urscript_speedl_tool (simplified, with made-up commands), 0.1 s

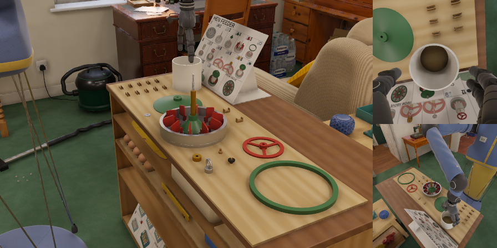R 0 540 1725, 0 100 0, -19 0 98, 141, tips 0 -82 176, 15 81 178, -15 81 178. Base. Camera 706, 0 46 89, 100 1 0

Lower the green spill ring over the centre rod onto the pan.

speedl(in_tool([0.000, 0.000, 0.000, 0.00, 0.00, 0.00]), a=5)
rq_move(0)
set_thumb([0.000, 0.000, 0.000])
set_index([0.000, 0.036, 0.000])
set_middle([0.000, 0.035, 0.000])
set_base([0.000, 0.000, 0.00])
